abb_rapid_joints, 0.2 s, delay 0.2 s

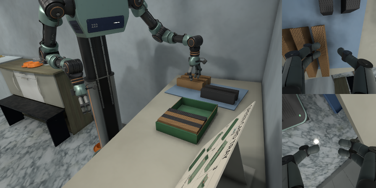R joints -43 8 135 1 -74 22, 259 -264 107, 30 -6 -95, 91 -27 30, 40, tips 0 -29 130, 12 28 131, -12 28 131. L joints -9 44 99 43 -88 97, 379 452 105, 0 1 -100, 2 -100 -1, 40, tips 0 29 145, 12 -28 146, -12 -28 147. Torso joints 875. Base. Camera 1047 -506 547, -72 54 -43, 63 77 -9
T_ROB_R: MoveAbsJ [-43.1,7.5,134.6,0.6,-74.2,22.1], vmax, fine, tool0;
T_ROB_R: g_MoveTo 39.7;
T_ROB_R: Set_thumb [0.0,-29.1,129.6];
T_ROB_R: Set_index [11.5,27.8,130.9];
T_ROB_R: Set_middle [-11.5,27.6,130.7];
T_ROB_L: MoveAbsJ [-8.5,44.0,99.0,42.6,-88.3,97.4], vmax, fine, tool0;
T_ROB_L: g_MoveTo 39.9;
T_ROB_L: Set_thumb [0.0,29.0,145.3];
T_ROB_L: Set_index [11.5,-28.2,146.4];
T_ROB_L: Set_middle [-11.5,-27.8,146.7];
Set_torso [875.4];
Set_base [0.0,0.0,0.0];

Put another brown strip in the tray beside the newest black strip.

T_ROB_R: MoveAbsJ [-43.2,6.6,134.8,0.0,-74.3,21.4], vmax, fine, tool0;
T_ROB_R: g_MoveTo 39.3;
T_ROB_R: Set_thumb [0.0,-28.9,129.9];
T_ROB_R: Set_index [11.5,28.0,130.8];
T_ROB_R: Set_middle [-11.5,27.4,130.3];
T_ROB_L: MoveAbsJ [-8.7,44.4,98.8,43.1,-87.8,97.3], vmax, fine, tool0;
T_ROB_L: g_MoveTo 40.1;
T_ROB_L: Set_thumb [0.0,29.2,145.3];
T_ROB_L: Set_index [11.5,-28.5,146.3];
T_ROB_L: Set_middle [-11.5,-28.3,146.7];
Set_base [21.3,-31.7,7.7];
